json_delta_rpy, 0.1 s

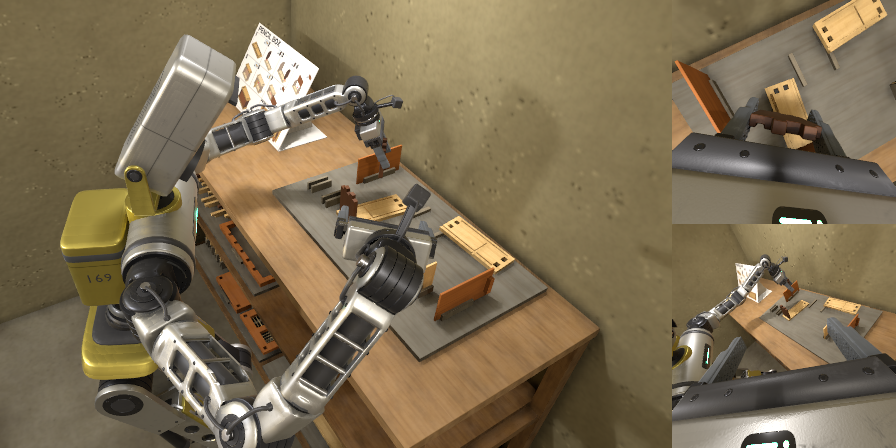R 418 -253 482, 21 90 -37, 96 -27 -11, 110. L 597 354 185, 44 -13 -89, -28 -96 0, 67. Base. Camera 221 -852 1014, 15 74 -65, 99 -16 5

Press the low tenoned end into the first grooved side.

{"left": {"position": {"x": 10.5, "y": -1.5, "z": -8.1}, "rotation": {"roll": -0.1, "pitch": 0.1, "yaw": 4.0}, "grip": 0.51}}
